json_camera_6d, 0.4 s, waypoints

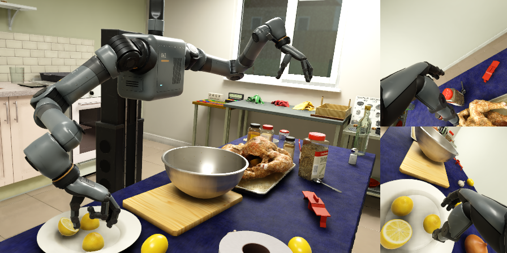R -248 244 810, -6 97 23, 94 -2 33, 62, tips 17 7 123, 27 86 124, 6 86 125, -13 40 66. L 422 -201 1295, -7 97 22, -90 -15 41, 96, tips 17 13 122, 29 -106 123, 6 -107 125, -18 -107 121. Base. Camera 509, 6 -97 -22
{"right": {"position": [-0.248, 0.244, 0.810], "rotation": [-0.322, -0.233, 0.918, 0.945, -0.016, 0.327], "gripper": 0.062, "thumb": [0.017, 0.007, 0.123], "index": [0.027, 0.086, 0.124], "middle": [0.006, 0.086, 0.125], "ring": [-0.013, 0.040, 0.066]}, "left": {"position": [0.422, -0.201, 1.295], "rotation": [-0.429, 0.173, -0.887, -0.901, -0.153, 0.406], "gripper": 0.096, "thumb": [0.017, 0.013, 0.122], "index": [0.029, -0.106, 0.123], "middle": [0.006, -0.107, 0.125], "ring": [-0.018, -0.107, 0.121]}, "base": [0.000, 0.000, 0.000]}

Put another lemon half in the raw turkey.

{"right": {"position": [-0.251, 0.286, 0.819], "rotation": [-0.321, -0.232, 0.918, 0.945, -0.016, 0.327], "gripper": 0.062, "thumb": [0.017, 0.007, 0.123], "index": [0.027, 0.086, 0.124], "middle": [0.006, 0.086, 0.124], "ring": [-0.013, 0.040, 0.066]}, "left": {"position": [0.423, -0.201, 1.295], "rotation": [-0.429, 0.173, -0.887, -0.901, -0.153, 0.406], "gripper": 0.096, "thumb": [0.017, 0.013, 0.122], "index": [0.029, -0.106, 0.123], "middle": [0.006, -0.107, 0.125], "ring": [-0.018, -0.107, 0.121]}, "base": [0.000, 0.000, 0.000]}
